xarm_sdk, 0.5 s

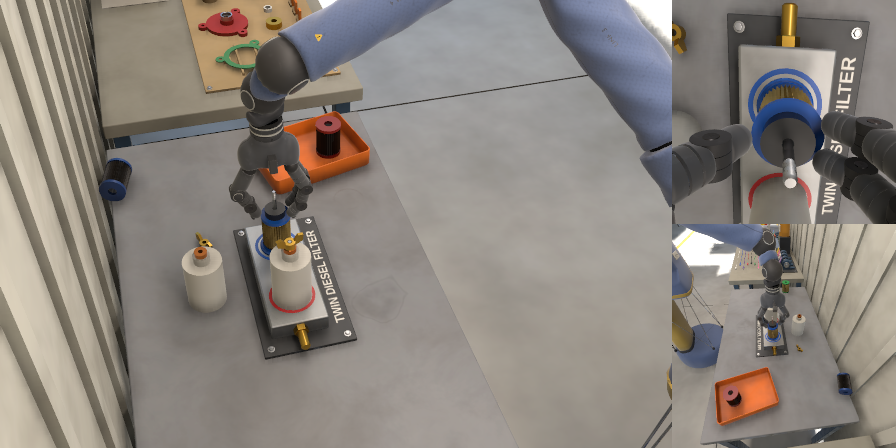R 623 -778 121, -1 1 -100, -97 22 1, 47, tips 0 -35 176, 15 36 178, -15 33 178. Base. Camera 1035 263 1164, -33 -63 -70, -89 46 1
arm.set_servo_cartesian([622.7, -778.0, 121.5, 179.2, 0.4, -102.9])
arm.set_gripper_position(262)
arm.move_thumb(0.0, -34.9, 176.0)
arm.move_index(15.2, 36.2, 177.9)
arm.move_middle(-15.2, 33.0, 177.6)
base.move(0.0, 0.0, 0.0)

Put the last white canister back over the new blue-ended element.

arm.set_servo_cartesian([622.9, -777.5, 181.1, 179.3, 0.4, -102.9])
arm.set_gripper_position(466)
arm.move_thumb(0.0, -53.6, 176.3)
arm.move_index(15.2, 52.2, 178.3)
arm.move_middle(-15.2, 52.9, 178.1)
base.move(-0.1, 0.1, 0.0)
